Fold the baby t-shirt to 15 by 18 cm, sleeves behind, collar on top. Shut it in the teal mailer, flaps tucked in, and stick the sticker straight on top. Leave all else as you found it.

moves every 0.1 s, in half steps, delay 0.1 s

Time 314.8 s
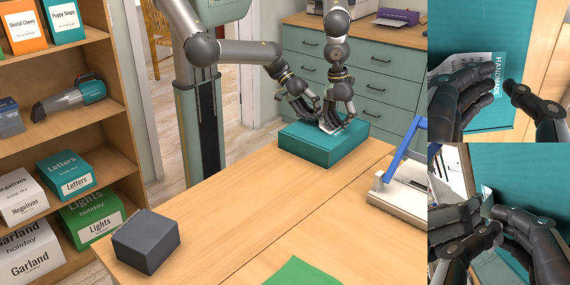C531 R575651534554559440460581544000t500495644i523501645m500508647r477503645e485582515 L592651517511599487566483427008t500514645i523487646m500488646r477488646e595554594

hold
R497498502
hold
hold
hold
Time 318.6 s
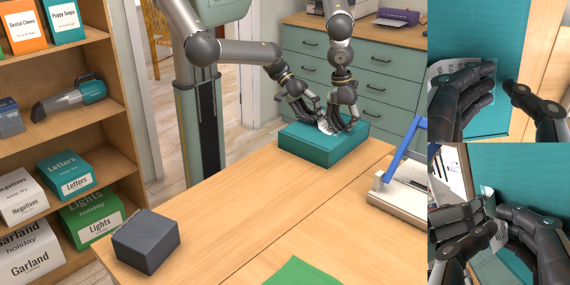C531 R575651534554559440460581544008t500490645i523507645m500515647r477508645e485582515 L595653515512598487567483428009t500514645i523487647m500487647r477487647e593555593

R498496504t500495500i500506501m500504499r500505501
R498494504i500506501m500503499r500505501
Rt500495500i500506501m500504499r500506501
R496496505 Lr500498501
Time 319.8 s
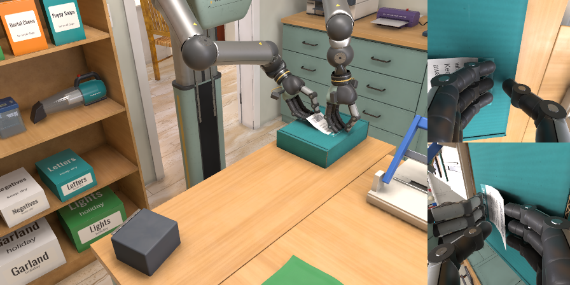C531 R572650537555559440460581544019t500483645i523516646m500519646r477515647e483584516 L594653516512599487567483428010t500514645i523487647m500486647r477487647e593555593

R488500517r500501500 Li500500499m500500501
R486498515 L500506503m500501500r500501500
R488498514m500499500
R490498513 L500504503
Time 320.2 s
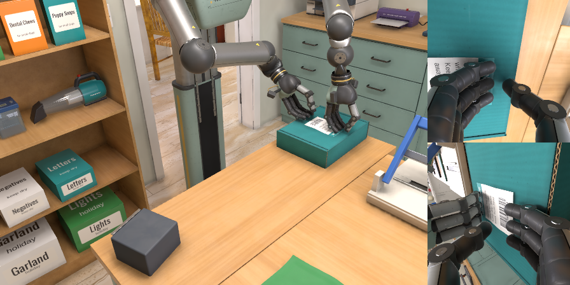C531 R570650540554559440460581544016t500483645i523516646m500517647r477516647e481587517 L594653516511599487567483427009t500514645i523487646m500487647r477487647e593555593

R493498510
R495498506 Li500501500
L498504501m500500499
Lr500499499
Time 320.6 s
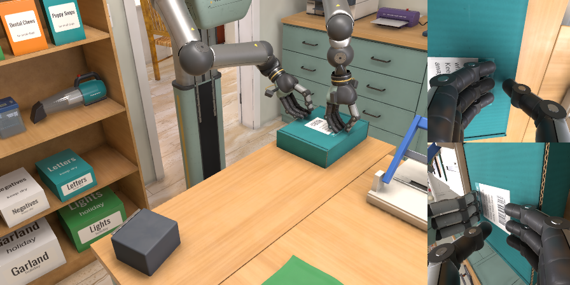C531 R568650541554559440460581544016t500483645i523516646m500516647r477516647e480589517 L594653516511599487567483427008t500514645i523487646m500488647r477488647e593555593

hold
L500504503
R497498500 Lm500500501
R493498498 L498504504i500499501r500499501
R490496493501500502500 Lm500499501
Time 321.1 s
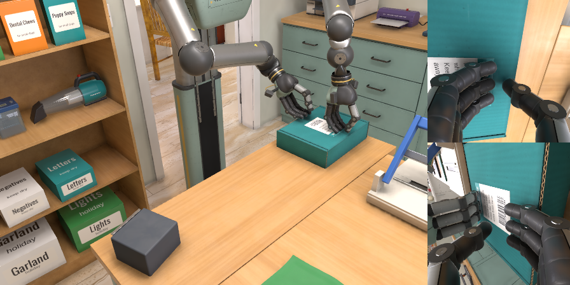C531 R568650541554559440460581544016t500483645i523516646m500516647r477516647e480588517 L594654515512599487567483428008t500514645i523488646m500488646r477488646e593556593

R487496490502500503500
R483498488502500503500 Lr500498501
R481498484504500502500 Li500498501
R480498483504500502500 Lm500498501
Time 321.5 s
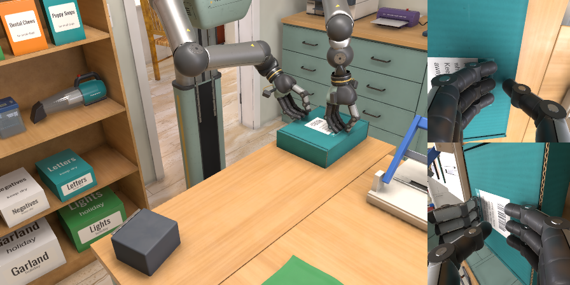C531 R565649539553561441459579545016t500483645i523516646m500516647r477516647e475589516 L594654516512598487567483428007t500514645i523489646m500488646r477488646e593556593

R478496481502500503500
R478498481504500505500 Li500497501
R477500480504500505500
R478502481502500503500 Li500497502m500497502r500497502
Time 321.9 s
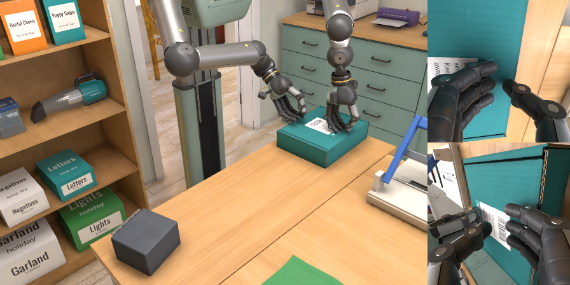C531 R561649534552564443457577547016t500482645i523516646m500516647r477516647e469588513 L594654515512598487567483428008t500514645i523488646m500488646r477488646e593556593

R481502484504500502500
R482504483504502502500
R485504484502502503500 Li500497501
R489506488502500503500
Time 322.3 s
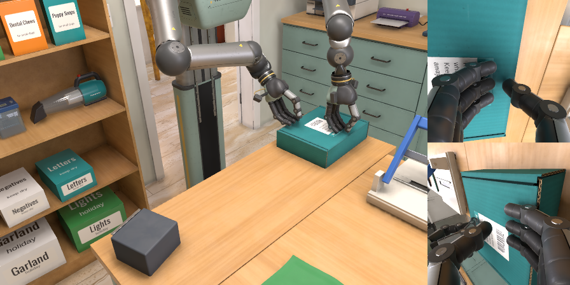C531 R556650529550567445456575550016t500482645i523516646m500516647r477516647e462585511 L594653515512598487567483428008t500514645i523488647m500488647r477488647e593555593

R491504492
R494502495501500502500 L498504504m500497501
hold
Li500497501
